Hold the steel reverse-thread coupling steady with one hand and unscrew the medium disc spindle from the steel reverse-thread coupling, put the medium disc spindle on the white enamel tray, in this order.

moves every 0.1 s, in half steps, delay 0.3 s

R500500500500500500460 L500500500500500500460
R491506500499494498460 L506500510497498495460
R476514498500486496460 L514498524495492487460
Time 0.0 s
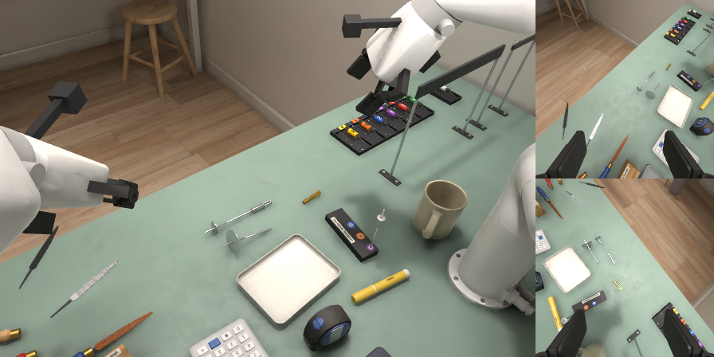C545 R545600404451587507496489599089e666553346 L453599341520579558597492478089e488539212

R457526497498478492460 L524498542492488477460
R442534496499470489460 L528498551489484472460
R435542498498466488460 L531500556487484468500
R431544495498464488465 L531496556489482467500
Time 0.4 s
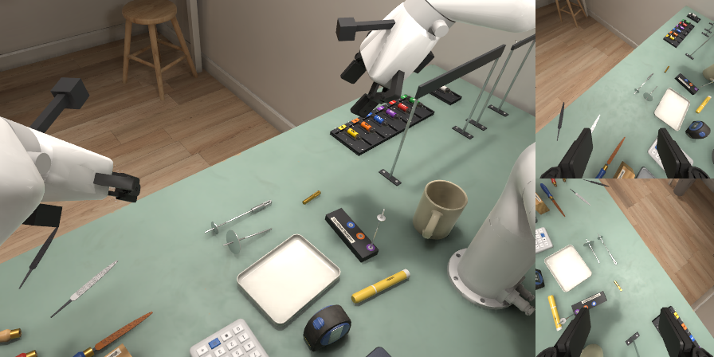C545 R541602403453588503488490599073e663549351 L455599345523579557597484483069e486536216

R434554496498464488500 L532496558489482467500
R434566493499466489500 L532496558489482467500
R445584492498472492500 L531498556489484467500
R454592492499478494500 L531496556490482469500
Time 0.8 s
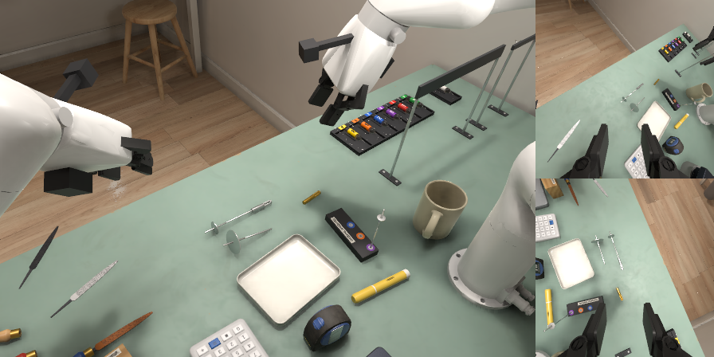C545 R530609403461592493467493594042e652539362 L460599355532578554594465495038e482531225

R466602492499482494500 L531496556490482469500
R469602490498486497500e393480514 L532496558490482469500
R475592493499490498500 L527498552491484471500
R484572495500492500500 L524498542492488477500
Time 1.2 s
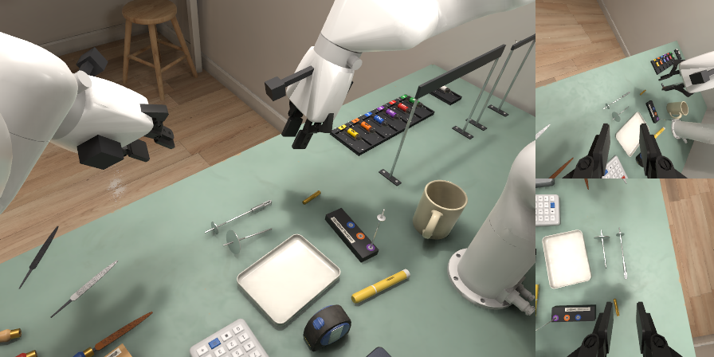C545 R519625401469594485450498587029e631530371 L466598366542575552584447509037e478527237

R486556496500494500500 L518496531494490481500
R488550495499496498500e429498480 L517496530495492482500
R485546497502494499500e451506514 L520498535493490479500
R482548501502494499500e478518563 L524498542492488477500
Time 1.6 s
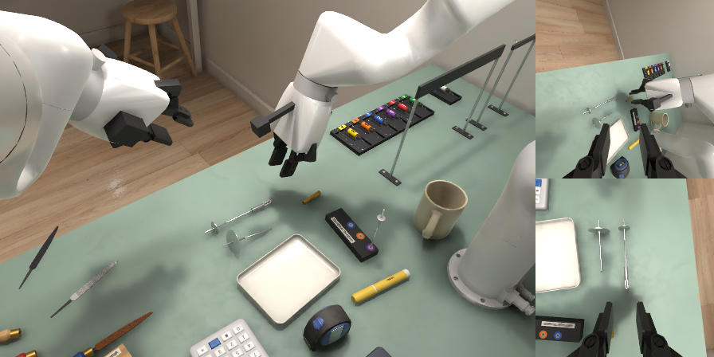C545 R515643400472594481443500582029e607527371 L472597376550570552571433522037e477525249

R487542498 L519498533494490481500
R496526493 L510498517497494490500
hold
hold
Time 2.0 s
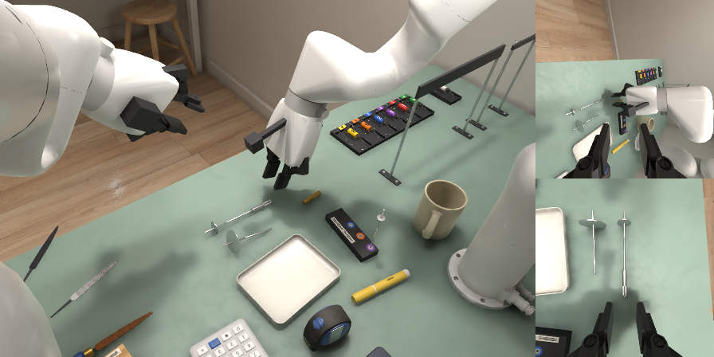C545 R512650400474595480440500580029e601528375 L475597382555565552560426529037e476525255

R500500500
R499506498
R495518496
R492532493
R491538492
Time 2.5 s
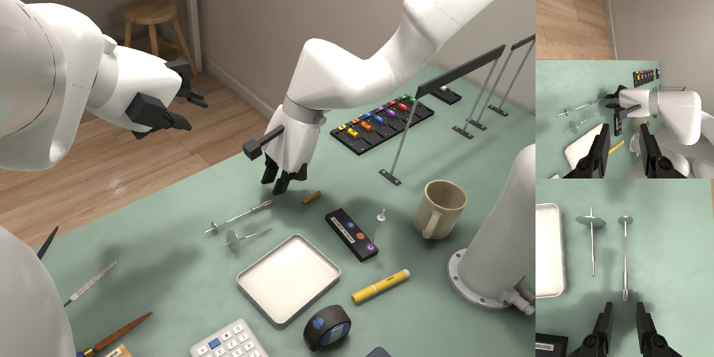C545 R512652399474595481440500580029e600529379 L476597383556564552558425531037e476525257

R491538492
R492532493
R494524494
R496512497
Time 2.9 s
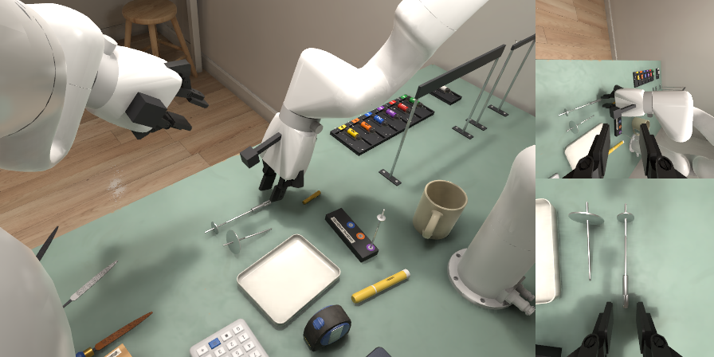C545 R510658398474595480440500580029e597533386 L476597383556564552558425531037e476525257

hold
hold
R500500500500500500471
hold
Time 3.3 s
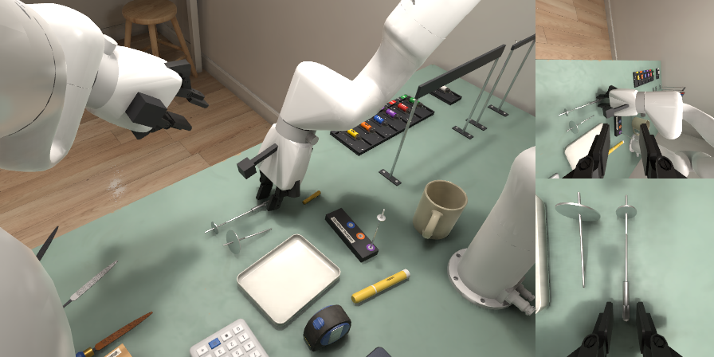C545 R509662397474595480440500580029e595534389 L476597383556564552558425531037e476525257

hold
hold
hold
hold
